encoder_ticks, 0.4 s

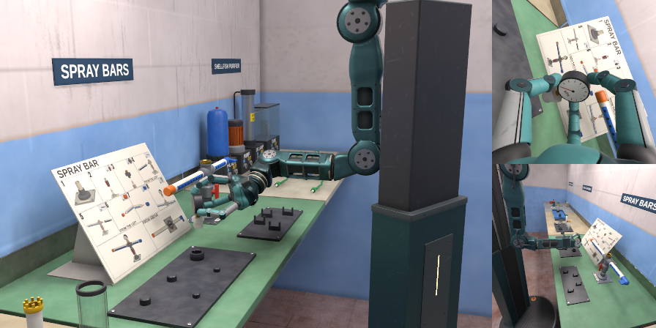R joints -33 -10 101 61 -75 -8, 302 355 142, 37 91 -19, 84 -24 49, 45, tips 0 -30 152, 28 16 152, -26 15 152. Torso joints 843. Base. Camera -782 1040 504, 77 -60 -20, -62 -79 -1
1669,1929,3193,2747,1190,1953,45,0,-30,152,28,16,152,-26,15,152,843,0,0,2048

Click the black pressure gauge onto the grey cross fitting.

1813,1936,3316,2738,1095,2044,30,0,0,136,-10,-6,127,11,-6,127,843,0,0,2048
